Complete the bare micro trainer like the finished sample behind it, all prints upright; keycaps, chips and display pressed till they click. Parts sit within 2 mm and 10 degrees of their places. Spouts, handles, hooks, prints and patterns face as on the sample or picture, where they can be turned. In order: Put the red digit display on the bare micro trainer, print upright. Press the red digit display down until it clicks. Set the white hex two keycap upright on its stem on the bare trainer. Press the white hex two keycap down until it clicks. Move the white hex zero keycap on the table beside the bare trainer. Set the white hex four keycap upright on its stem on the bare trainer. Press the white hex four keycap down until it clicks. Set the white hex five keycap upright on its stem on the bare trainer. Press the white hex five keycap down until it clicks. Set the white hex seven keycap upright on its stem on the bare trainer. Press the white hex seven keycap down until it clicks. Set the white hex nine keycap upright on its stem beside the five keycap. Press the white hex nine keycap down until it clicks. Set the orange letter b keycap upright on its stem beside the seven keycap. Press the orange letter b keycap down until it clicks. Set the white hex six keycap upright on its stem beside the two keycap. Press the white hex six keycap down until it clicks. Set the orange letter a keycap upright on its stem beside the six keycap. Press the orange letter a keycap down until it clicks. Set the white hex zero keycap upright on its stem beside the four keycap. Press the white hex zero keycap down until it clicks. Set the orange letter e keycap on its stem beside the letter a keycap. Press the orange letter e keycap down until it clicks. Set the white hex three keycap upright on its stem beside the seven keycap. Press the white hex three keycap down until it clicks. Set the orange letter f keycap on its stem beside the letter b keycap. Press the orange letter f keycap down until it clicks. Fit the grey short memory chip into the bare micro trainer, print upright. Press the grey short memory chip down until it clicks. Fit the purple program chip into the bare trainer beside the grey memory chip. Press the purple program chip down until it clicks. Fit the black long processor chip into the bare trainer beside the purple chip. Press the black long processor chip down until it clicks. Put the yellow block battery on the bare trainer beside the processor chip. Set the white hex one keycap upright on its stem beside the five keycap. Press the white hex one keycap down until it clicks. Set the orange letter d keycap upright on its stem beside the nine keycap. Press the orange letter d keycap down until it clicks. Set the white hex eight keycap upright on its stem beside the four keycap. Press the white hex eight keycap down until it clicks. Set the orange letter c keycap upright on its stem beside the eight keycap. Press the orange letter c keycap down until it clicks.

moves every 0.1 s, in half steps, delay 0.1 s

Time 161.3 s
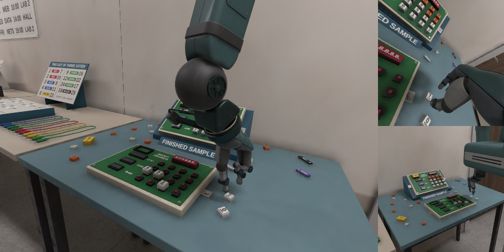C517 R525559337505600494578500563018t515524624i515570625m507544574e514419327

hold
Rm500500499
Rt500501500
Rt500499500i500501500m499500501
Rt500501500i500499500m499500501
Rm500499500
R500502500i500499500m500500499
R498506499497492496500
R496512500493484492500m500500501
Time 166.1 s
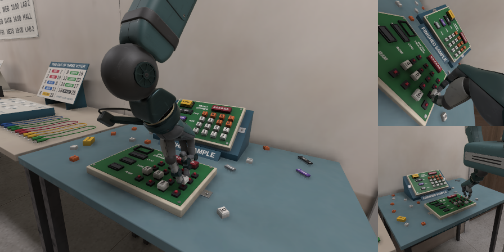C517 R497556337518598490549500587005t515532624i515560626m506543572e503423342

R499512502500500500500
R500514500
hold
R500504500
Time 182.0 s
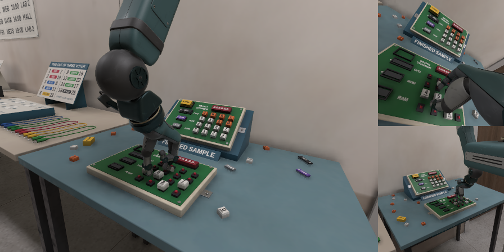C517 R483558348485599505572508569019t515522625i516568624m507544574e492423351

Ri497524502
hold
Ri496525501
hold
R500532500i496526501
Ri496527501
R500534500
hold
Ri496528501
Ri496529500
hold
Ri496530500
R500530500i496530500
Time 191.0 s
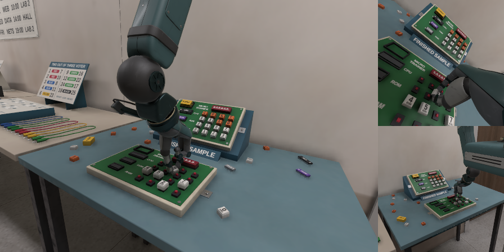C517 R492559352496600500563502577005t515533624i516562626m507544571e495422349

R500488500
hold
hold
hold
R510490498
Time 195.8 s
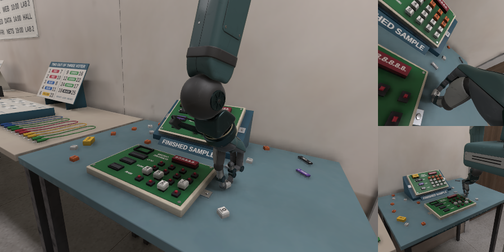C517 R524565347503600496575501566007t515531624i515561625m506544573e511423333

R413444510500480500500
R385464514500472500500
R370486517500466500500
R375500516500466500500
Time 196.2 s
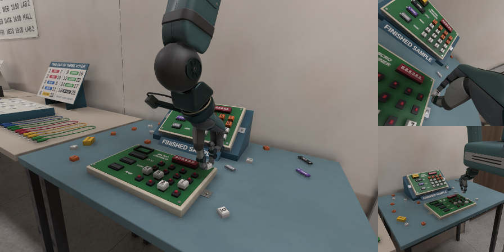C517 R512553349503600496569500573007t515531624i515561626m506544573e503413339

R394504513500470500500
R431516509499480502500
R466524506499490502500
R489520504
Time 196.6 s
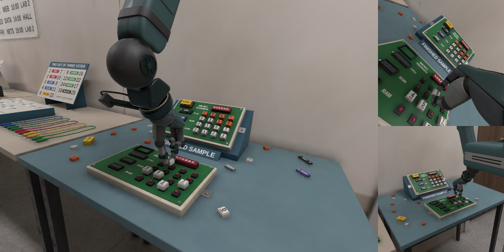C517 R488554351505600496550501587007t515531624i515561626m506544573e491417350

hold
R497500501
hold
hold
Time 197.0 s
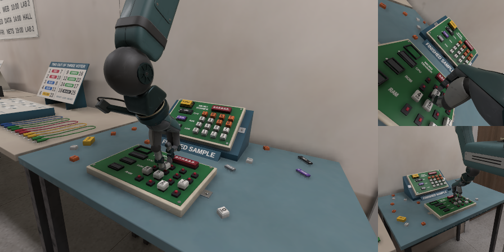C517 R486556352504600496549501587007t515531624i515561626m506544573e490420351

hold
R500502500
R497506501501498498500
R497512501
R498514499
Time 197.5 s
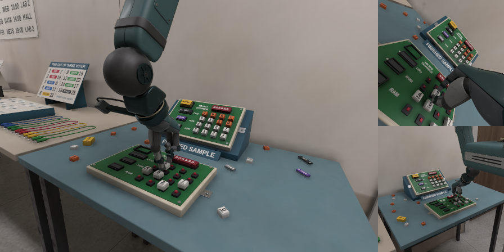C517 R486557352505600497548501588007t515531624i515561626m506544573e490421352

hold
R499506497
hold
hold
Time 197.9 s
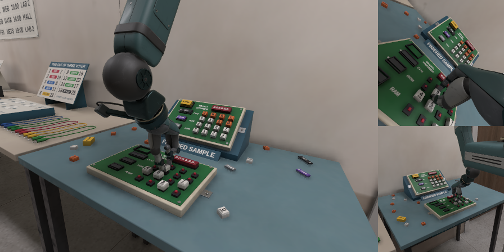C517 R486558352505600497548500588005t515533624i515562626m506544573e490422352

R500504500
R501502503i500499500
R501496503t500499500i500501500
R500488500501504503500t500497500i500504500
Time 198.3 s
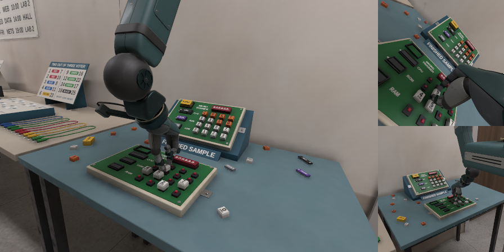C517 R486558352505600497548500588005t515533624i515562626m506544573e490422352

R495480491501516512500t500495500i499506500
R489476481503530521500t500490500i500510499m500500501
R483484474504542529500t500492501i500508500
R482496473503544530500i500505500
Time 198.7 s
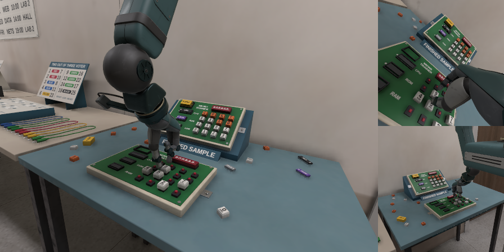C517 R485555351497600498557504582013t515527624i515567626m506544573e490418351

R488506483501530521500t500498500i500501500m500500501
R496510494
R501516498
R499522497500500500500
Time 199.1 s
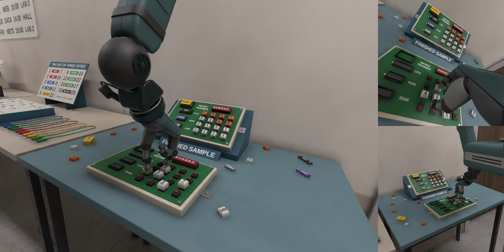C517 R482555347482598502572512569021t515522624i515572625m506544574e491418350

R498524499
R498528499i499502501
hold
R494524495i498505502
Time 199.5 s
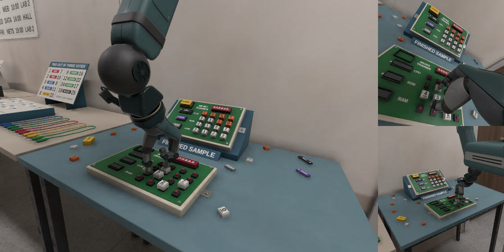C517 R483557348484599503572510569019t515522624i516569624m506544574e492421351

Ri498507502
hold
Ri498508503
Ri498509503
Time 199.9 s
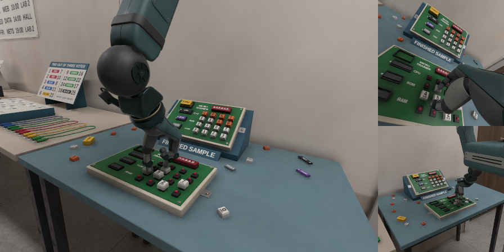C517 R483557348484599504572508569019t515522624i516568624m506544574e492421351

R494522495t500504500i498503502
R494508495t500501500i499504501
R495494496t500501500i499503501m500500499
R497482496t500501500i500501500
R496474503497498501500t500501500
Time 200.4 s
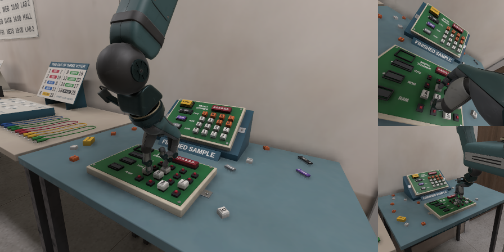C517 R482556348483599503572510569019t515524624i515571625m506544574e491420350

R485480522498488499500i500499500m500500499
R469492547499476497500t500501500i500497500m500500501
R449500573500462496500i500501500
R433500594499454493500i500501500m500499500
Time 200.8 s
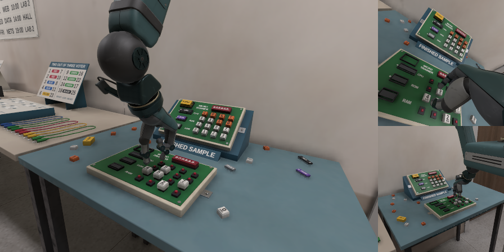C517 R479553351484599500566511574017t515525624i515570625m506544573e486415352

R421500609502450492500i500499500m500500501
R416500615502450492500i500499500m500500499
R413500618502452492500
R412500620503454490500
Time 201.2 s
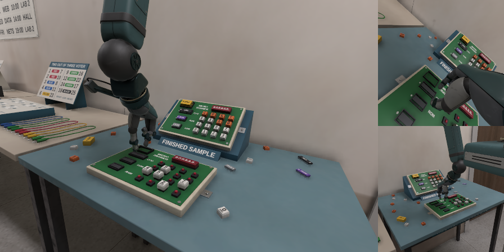C517 R467553369489599496542508590016t515525624i516570625m506543574e467411360

R413500618504458491500m500500499
R413500618504462491500
R413500618504464491500
R413500618504466491500
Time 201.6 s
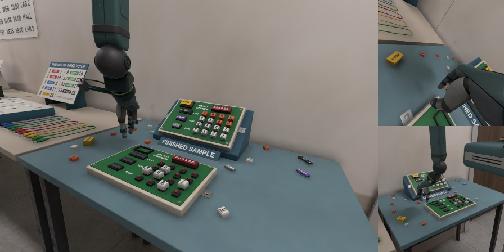C517 R449553396498600496509505599016t515525624i516569625m506544572e450411363

R413500616506468492500
R416502611506470492500
R427510596505476494500
R442520574504482495500
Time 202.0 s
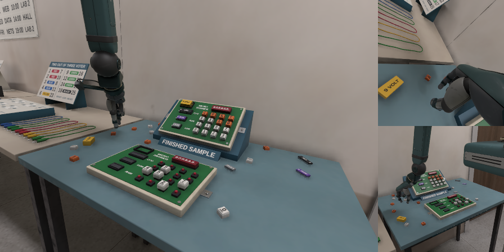C517 R432553420505600499486502599016t515525624i516569625m506544572e439416364

R465530545
R485532522
R496522505502500501500
hold
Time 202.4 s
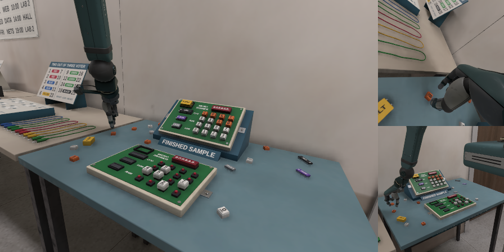C517 R424557430508600501478501598016t515525624i516569625m506544572e434425366

R500502500
hold
hold
hold
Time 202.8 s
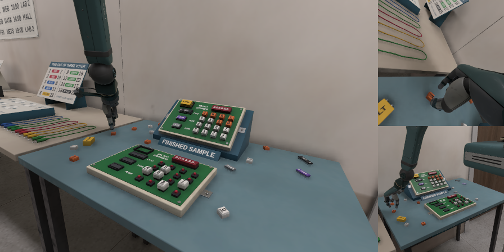C517 R424559431507600501478500598016t515525624i516569625m506544572e434427366

R500504500
R500512500
R502524501
R502530501
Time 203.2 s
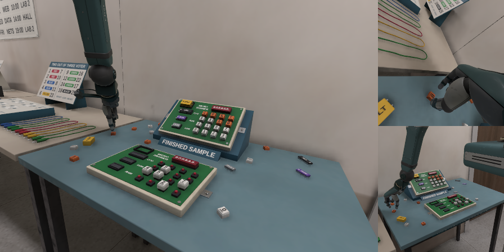C517 R424561431507600502478500598016t515525624i516569625m506544572e434428366

R503528499
R502518501
R500510500
hold
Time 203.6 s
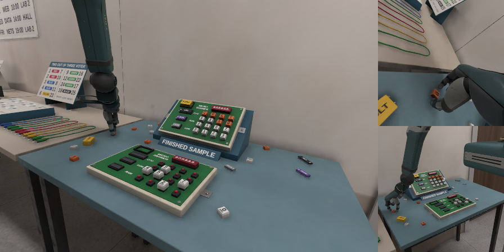C517 R424566431508600501478500598016t515525624i516569625m506544572e434433367

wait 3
Rt500504500i499496500m500500502
hold
Rt500504500i500496500
Rt500504500i500496500
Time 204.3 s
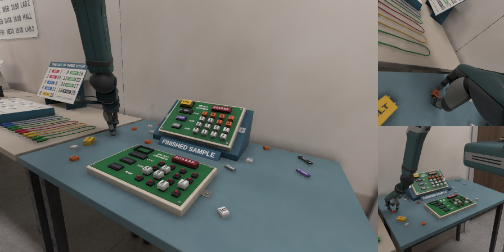C517 R424566431507600502478500598013t515528624i515567625m506544574e434433367

Ri500496500
R501500498501498498500t500503500i500496500
R501500498501492494500t500503500i501495500
R498500499503484488500t500504500i500498500
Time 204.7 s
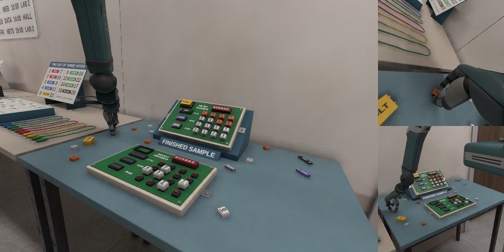C517 R424566431508600502477500597006t515532624i515563625m506544574e434433367

R495500497508468479500t499500500
R494502495513454468500m500500499
R495504493523442458500t500499499i500499499
R494506490532436451500t501502499i501498499m500500498
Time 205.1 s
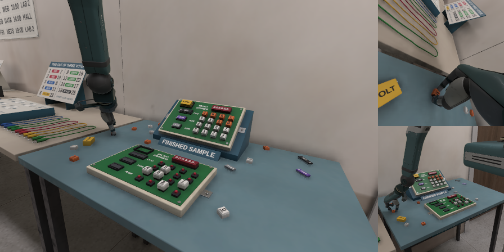C517 R424566431524596513454500589006t515532624i515562626m506544574e433433366

R494504490536444453500i500498500
R495504491534456461500
R499504493529470472500t500502500
R501504494520482481500
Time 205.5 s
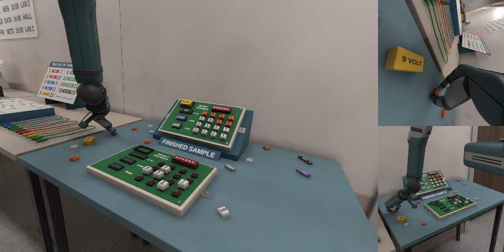C517 R423566430539581543427500568006t515532624i515562626m506544572e430437366

R501502498511492492500
hold
R500500500
R500500500500500500500
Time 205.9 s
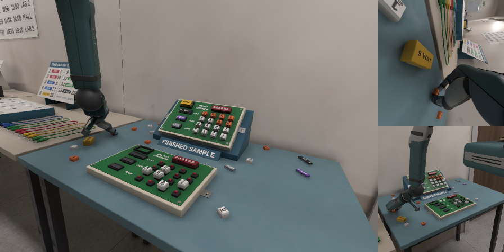C517 R423567430542573554421500562006t515532624i515562626m506544572e430439366

R500500500
R502498501493506505500t500501500i500499500
R501496503485512513500t500499500i500501500
R504496506475524524500t500497500i500503500
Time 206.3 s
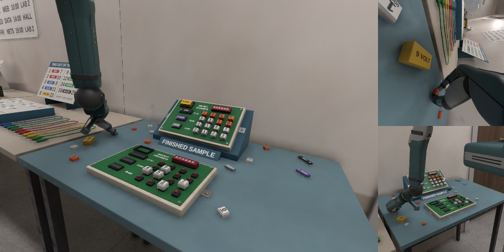C517 R423566430541576550423500564006t515532624i515562626m506544572e430439366

R505494509468538534500t500494500i500506500
R506492512462556546500t500492500i500509500m500500501
R508494511462572557500t500495500i500506500
R509496509469584565500m500500502
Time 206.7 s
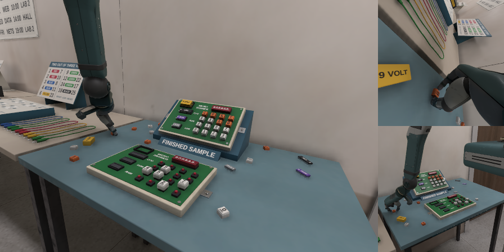C517 R424566431529594520446499584016t515525624i515569626m506544573e432434366

R513498506479592567500
R513500500491594569500
R512500497501594572500
R512504493515588571500
